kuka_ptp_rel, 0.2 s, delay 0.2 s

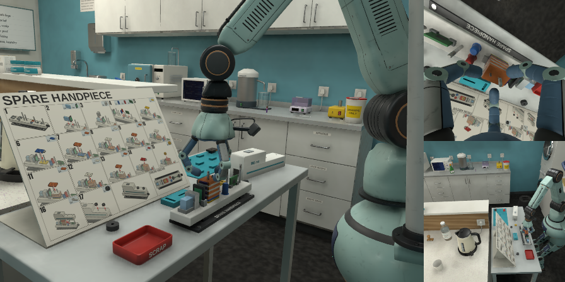R joints -31 11 124 -6 38 -54, 317 196 84, 1 1 -100, 1 100 1, 42, tips 0 -29 133, 25 14 132, -26 14 133. Torso joints 278. Base. Camera -75 800 327, 53 -82 -22, -83 -55 4

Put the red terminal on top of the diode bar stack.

PTP_REL {A1 -0.08, A2 -0.87, A3 -0.36, A4 0.13, A5 1.23, A6 -0.10}
GRIP(42.7)
